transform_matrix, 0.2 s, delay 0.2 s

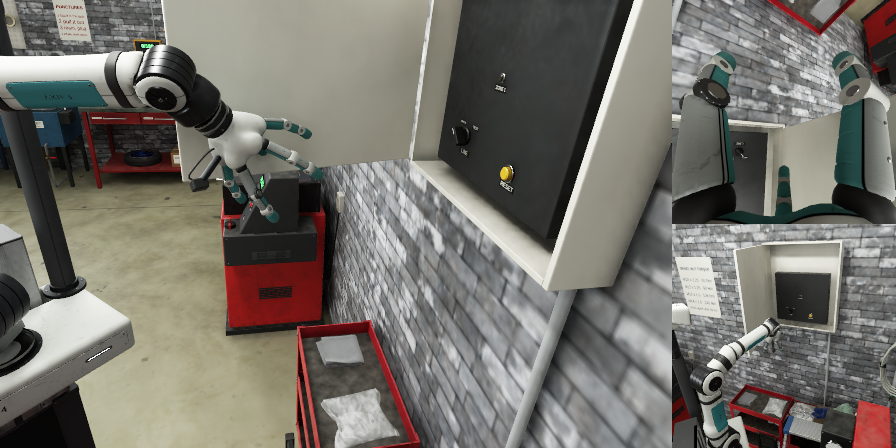R 441 391 1556, 19 70 -69, -44 69 58, 158, tips 0 -90 147, 86 -28 146, 52 72 147, -53 73 147, -85 -28 147. Camera 930 -168 1823, -48 76 -44, 83 56 5
matrix: -0.876 -0.443 0.192 0.441 -0.194 0.688 0.700 0.391 -0.442 0.576 -0.688 1.556; gripper: 0.158; thumb: 0.000 -0.090 0.147; index: 0.086 -0.028 0.146; middle: 0.052 0.072 0.147; ring: -0.053 0.073 0.147; little: -0.085 -0.028 0.147

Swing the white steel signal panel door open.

matrix: -0.817 -0.518 0.253 0.398 -0.218 0.683 0.697 0.439 -0.534 0.514 -0.671 1.567; index: 0.085 -0.028 0.147; middle: 0.053 0.073 0.147
